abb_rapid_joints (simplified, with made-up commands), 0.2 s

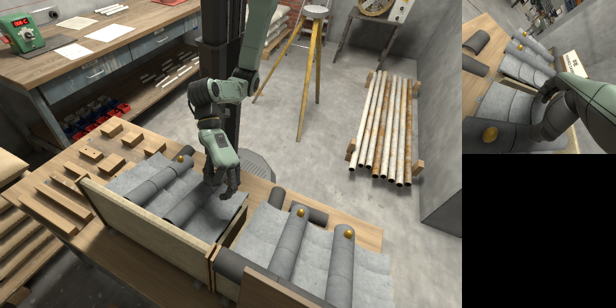R joints 79 19 99 29 -81 -67, 291 -577 215, -2 -38 -92, 97 -23 7, 68, tips 20 12 149, 31 100 150, 8 100 150, -14 48 80. Torso joints 715. Base. Camera 557 -910 788, -38 58 -72, 81 58 3
MoveAbsJ [79.2,19.1,99.1,28.6,-81.3,-67.1], v10, fine, tool0;
g_MoveTo 68.0;
Set_thumb [19.7,12.4,148.8];
Set_index [31.0,99.6,150.1];
Set_middle [8.0,99.5,149.9];
Set_ring [-13.6,48.2,79.5];
Set_torso [715.3];
Set_base [0.0,0.0,0.0];

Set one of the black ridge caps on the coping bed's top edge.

MoveAbsJ [73.7,12.5,105.1,21.7,-76.7,-54.0], v300, fine, tool0;
Set_thumb [19.8,12.2,148.8];
Set_index [31.0,99.2,150.1];
Set_middle [8.0,99.7,149.9];
Set_ring [-13.4,48.9,79.6];
